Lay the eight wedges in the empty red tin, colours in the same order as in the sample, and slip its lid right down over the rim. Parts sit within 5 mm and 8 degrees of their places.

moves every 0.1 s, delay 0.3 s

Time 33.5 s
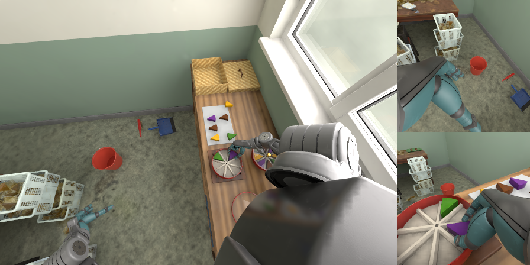C565 R554715312465581453420500560021t515522624i515571626m507544566r490542560e616623256 L395669240522580555596472503096t515512623i521394624m504394625r487393622e471644150

hold
Rr500500502
R500499500m500500501
R500493500m500500501
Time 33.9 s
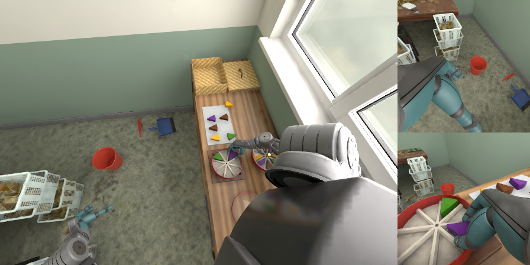C565 R554715312465581453420500560022t515521624i515572626m506544573r490540565e616623256 L395669240522580555596472503096t515512623i521394624m504394625r487393622e471644150

R501486501500501500500t500496500i500504500
R502480504500504500500e509489495
R503479509500508500500e508489493
R504485520500513501500e503495494
R505493529500517501500
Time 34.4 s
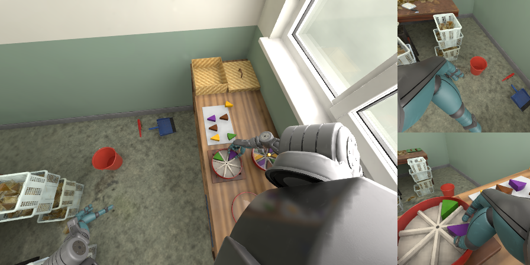C565 R554711312465581454421500561025t515519624i515575626m506544574r490540566e619620255 L395669240522580555596472503096t515512623i521394624m504394625r487393622e471644150

R505498535500519501500
R506500537500519500500
R506502538500519500500
R506504538500518500500
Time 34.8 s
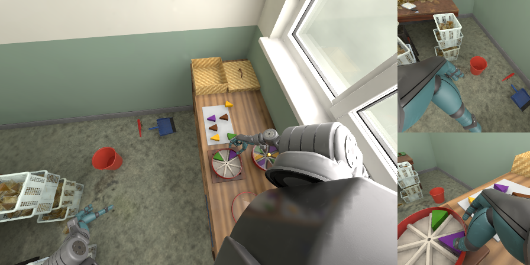C565 R556706321456581461434500575027t515518624i515576626m506544574r490540566e618620254 L395669240522580555596472503096t515512623i521394624m504394625r487393622e471644150

R506509537500518500500
R505513534500518500500
R504514525500516500500
R502511516500513500500
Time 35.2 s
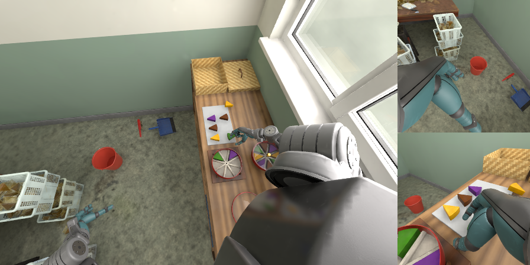C565 R558707337447581474456500590027t515518624i515576626m506544574r490540566e615624256 L395669240522580555596472503096t515512623i521394624m504394625r487393622e471644150

R502507508501508500500
hold
R500500500
hold
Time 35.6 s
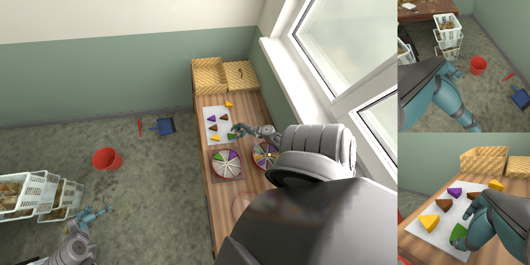C565 R559712347443581485475500597027t515518624i515576626m506544574r490540566e611628257 L395669240522580555596472503096t515512623i521394624m504394625r487393622e471644150

hold
hold
R498505499499500499500
R497510498
R497512499
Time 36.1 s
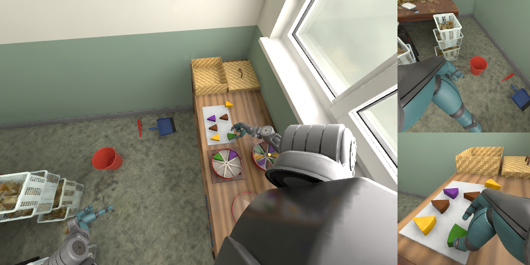C565 R559712348442581487477499597027t515518624i515576626m506544574r490540566e611628257 L395669240522580555596472503096t515512623i521394624m504394625r487393622e471644150

R498511499
R499509500
R500507500t500506500i500494500
R501504500
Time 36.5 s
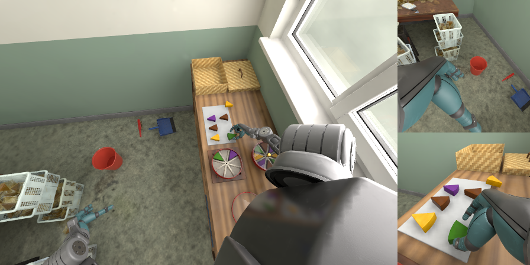C565 R558716347443581486477500597027t515518624i515576626m506544574r490540566e610629258 L395669240522580555596472503096t515512623i521394624m504394625r487393622e471644150

R501503500t500505500i500494500
Rt500504500i500494500
Rt500504500i500494500
Rt500501500i500497499
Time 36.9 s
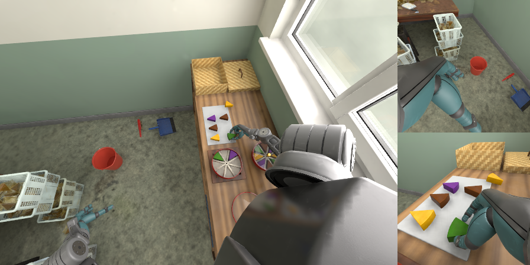C565 R558718347443581486477500597019t515523624i515571626m506544574r490540566e608631259 L395669240522580555596472503096t515512623i521394624m504394625r487393622e471644150

Rt500503499i500495498m500500498r500500498
R499499499m500500497r500500497
R499492500t500506499i500495499m500500497r500500497
R500483499500498500500m500500497r500500497
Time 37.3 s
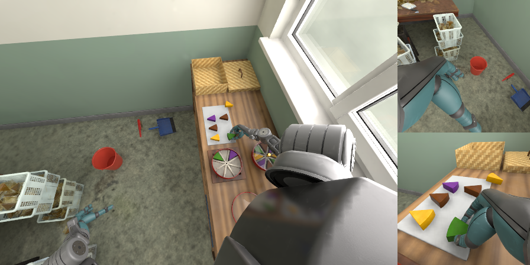C565 R558718347443581486477500597018t515523625i515569626m506544574r490540566e608631259 L395669240522580555596472503096t515512623i521394624m504394625r487393622e471644150

R501473497500491500500t501506499r500501498
R500468492500482500500m500500498r500501498
R499472484500473500500e521482515
R498480477500468500500t500506499i501494499m500500499e518485519
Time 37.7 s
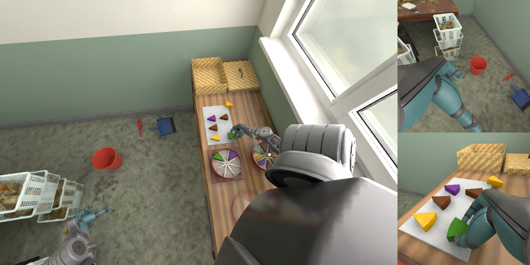C565 R558714347444581485475500597017t515524624i515568625m506544570r490540562e610629258 L395669240522580555596472503096t515512623i521394624m504394625r487393622e471644150

R498490472500466501500i501493499m500500499r500500499e513490521
R496497470500466501500m500500498
R496500469499466500500r500500499
R496500470500465500500
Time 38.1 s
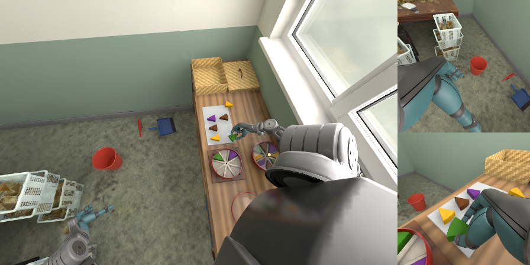C565 R558704338454581465440500580016t515524624i515568625m506544568r490541560e618622263 L395669240522580555596472503096t515512623i521394624m504394625r487393622e471644150

R497500470500465500500
R496500469500466500500
R495500468499466500500
R495500468500466500500
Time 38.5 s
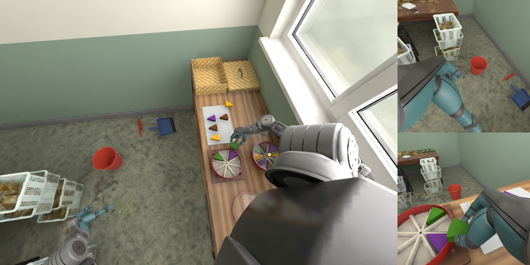C565 R557704325475581447409500542016t515524624i515568626m506544567r490541559e621620272 L395669240522580555596472503096t515512623i521394624m504394625r487393622e471644150

R495499469500466500500
R496499468500466499500
R496500467500466499500
R496500467500466500500
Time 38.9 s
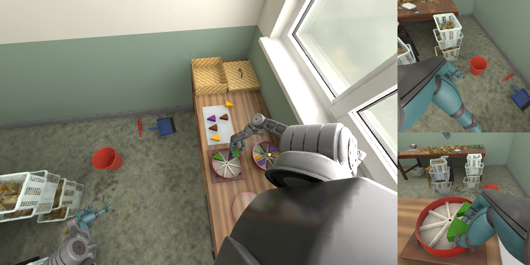C565 R557704310506581442401500489016t515524624i515568626m506544566r490541559e621618284 L395669240522581555596472503096t515512623i521394624m504394625r487393622e471644150

R495500468500466500500
R495499470500467500500
R496499476500472500500
R498500484500478500500
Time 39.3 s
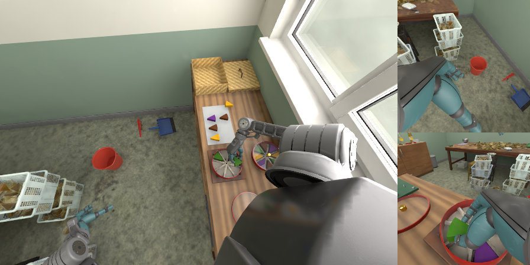C565 R556704297533581452417501444016t515524624i515568626m506544566r490541559e619617294 L395669240522581555596472503096t515512623i521394624m504394625r487393622e471644150

R500500492500487500500
R500500498
hold
hold
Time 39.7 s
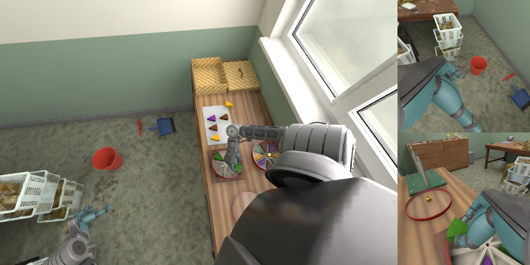C565 R556704290546581465439501421016t515524624i515568626m506544566r490541559e615619300 L395669240522581555596472503096t515512623i521394624m504394625r487393622e471644150

R499508499499501500500
R499516498
R499519498500501499500
R499517499
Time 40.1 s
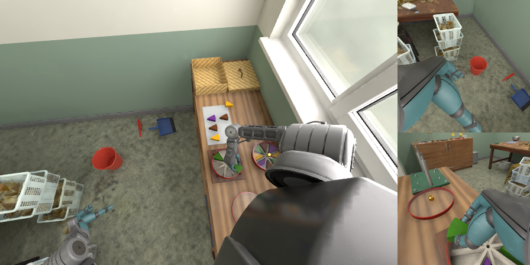C565 R556705290547581465440500420016t515524624i515568626m506544566r490541559e614619300 L395669240522580555596472503096t515512623i521394624m504394625r487393622e471644150

R500515500
R500512500
R500508500
R500506500t501505499i501495499
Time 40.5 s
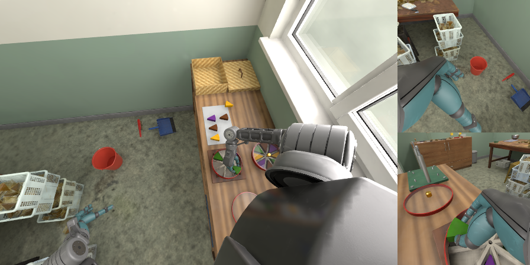C565 R556712289547581465439501421016t515524624i515568626m506544566r490541559e611623299 L395669240522581555596472503096t515512623i521394624m504394625r487393622e471644150

Rt500502500i500498500
Rt500499500i500501500
R500500501t500497500i500503500
hold
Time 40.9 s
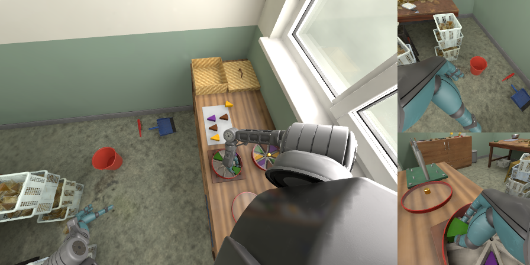C565 R556715289547581465439501421017t515524624i515568626m506544566r490541559e610624299 L395669240522580555596472503096t515512623i521394624m504394625r487393622e471644150

hold
Rt500501500
Rt500501500
hold
hold
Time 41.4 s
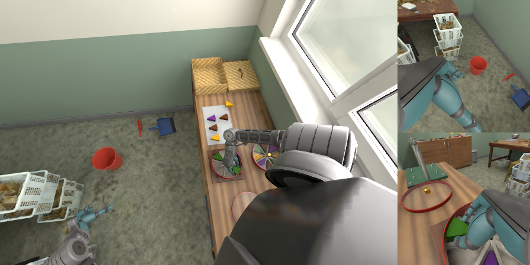C565 R556715289547581465439501421020t514522624i515571626m506544566r490541559e609624299 L395669240522580555596472503096t515512623i521394624m504394625r487393622e471644150

R500494500i500501500
R500486500t500495500i500507500m500500501r500500501
R498480505500496501500i500506500m500500504r500499504
R494479512501491502500m500500506r500499505
R486484525502487503500m500500505r500499504
R481492536502483504500i500499500m500500503r500500503
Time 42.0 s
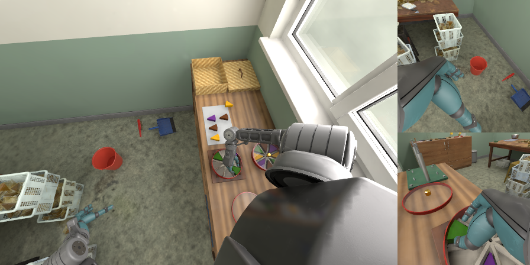C565 R556710290547581466441501419026t514519624i515576626m506544568r490541561e611622300 L395669240522580555596472503096t515512623i521394624m504394625r487393622e471644150

R478497544502482504500m500500502
R477498546502481504500
R477499547501481504500
R477499547501481505500
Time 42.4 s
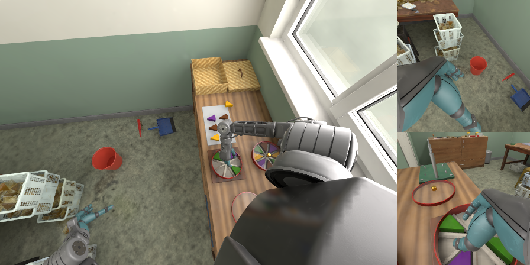C565 R550706301549584477457500410028t514517624i515576626m506543573r490540565e606622307 L395669240522581555596472503096t515512623i521394624m504394625r487393622e471644150

R477501547501482505500
R478503546501482505500
R479508544500482504500
R480511542500482504500
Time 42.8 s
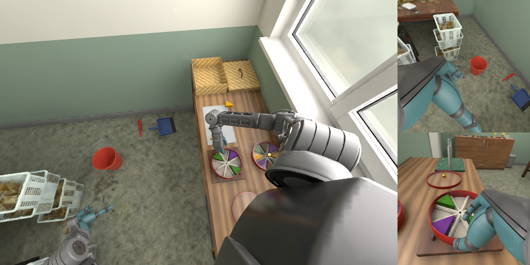C565 R540706321547588491482500402028t514517624i515576626m506543574r490540566e592625317 L395669240522581555596472503096t515512623i521394624m504394625r487393622e471644150

R484512532500484504500
R490509521501487504500
R496506509501492502500
hold
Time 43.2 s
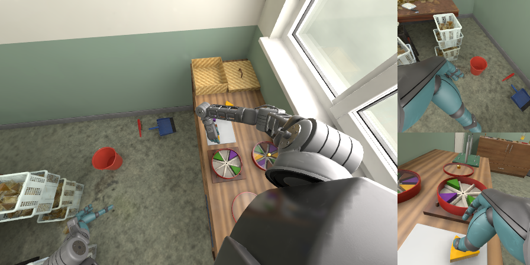C565 R531710341542591503509499400028t514517624i515576626m506543574r490540566e572627325 L395669240522581555596472503096t515512623i521394624m504394625r487393622e471644150

hold
hold
R499508499
R498515499
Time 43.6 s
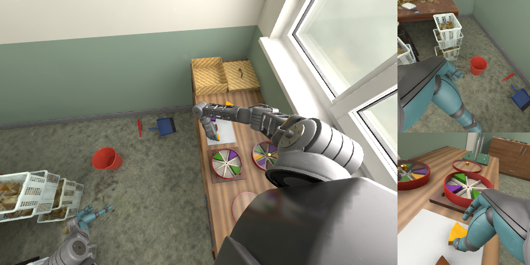C565 R530712343540591506517500401028t514517624i515576626m506543574r490540566e569627325 L395669240522580555596472503096t515512623i521394624m504394625r487393622e471644150

R498517498
R499513499t501505500i500494500
R500508500
R500504500t500505500i500494500
